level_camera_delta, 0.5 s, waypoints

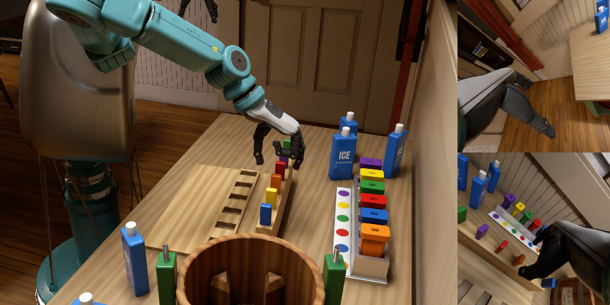R 103 462 810, 1 100 0, 96 0 -27, 40, tips 15 9 124, 15 84 125, 6 43 74. L -102 324 1483, 0 100 0, -96 0 -29, 96, tips 15 12 123, 21 -106 124, 4 -106 125. Base. Camera 628, 0 48 88, 100 0 0

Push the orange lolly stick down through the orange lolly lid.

R500515500500499500495t500505500i500494500m500500500 L500500500
